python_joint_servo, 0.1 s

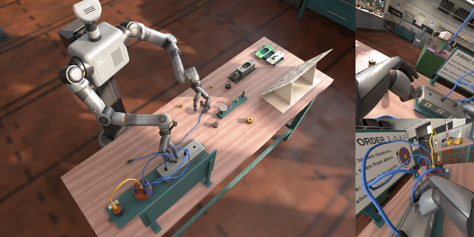R joints 30 5 -30 70 -41 -82 148, 704 -169 975, 79 -4 -61, -3 -100 2, 3, tips 17 36 123, 24 52 123, 6 59 125, -13 42 57. L joints 22 50 -34 107 33 -28 95, 659 124 1058, 28 -84 -46, -95 -32 1, 27, tips 17 -25 124, 25 -69 125, 6 -69 125, -13 -41 67. Torso joints 735. Base. Camera 1113 -618 2282, -35 42 -83, 79 61 -3
right.servo_j([0.524, 0.089, -0.528, 1.218, -0.723, -1.439, 2.584])
right.gripper.move(0.003)
right.move_thumb(0.017, 0.036, 0.123)
right.move_index(0.024, 0.052, 0.123)
right.move_middle(0.006, 0.059, 0.125)
right.move_ring(-0.013, 0.042, 0.057)
left.servo_j([0.387, 0.866, -0.593, 1.870, 0.582, -0.491, 1.653])
left.gripper.move(0.027)
left.move_thumb(0.017, -0.025, 0.124)
left.move_index(0.025, -0.069, 0.125)
left.move_middle(0.006, -0.069, 0.125)
left.move_ring(-0.013, -0.041, 0.067)
torso.move(0.735)
base.move(0.000, 0.000, 0.000)

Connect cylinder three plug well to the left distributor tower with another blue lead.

right.servo_j([0.527, 0.099, -0.548, 1.187, -0.703, -1.429, 2.614])
right.gripper.move(0.000)
right.move_thumb(0.020, 0.065, 0.110)
right.move_index(0.023, 0.040, 0.118)
right.move_middle(0.006, 0.042, 0.117)
right.move_ring(-0.013, 0.041, 0.057)
left.servo_j([0.391, 0.865, -0.595, 1.866, 0.584, -0.491, 1.652])
left.move_thumb(0.017, -0.024, 0.124)
left.move_middle(0.006, -0.068, 0.125)
left.move_ring(-0.013, -0.040, 0.066)
